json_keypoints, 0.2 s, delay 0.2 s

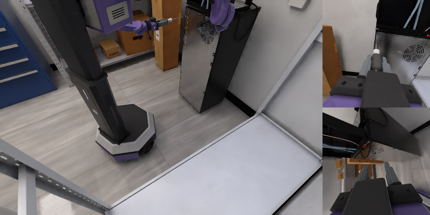R 440 -444 981, 80 32 -50, -21 -64 -74, 47. L 587 3 856, 92 -38 -1, -38 -92 -5, 29. Base. Camera -403 -727 1312, 51 41 -76, 60 -80 -3
{"right": {"points": [343.7, -482.0, 1041.7, 447.3, -422.7, 1005.9, 433.2, -465.7, 956.5]}, "left": {"points": [475.9, 48.9, 857.6, 577.2, -19.9, 854.9, 596.2, 25.6, 857.4]}, "base": [0.0, 0.0, 0.000]}

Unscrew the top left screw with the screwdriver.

{"right": {"points": [343.9, -482.1, 1041.6, 447.4, -422.8, 1005.8, 433.3, -465.7, 956.4]}, "left": {"points": [479.8, 47.1, 856.0, 585.5, -11.4, 841.6, 596.2, 14.6, 869.6]}}
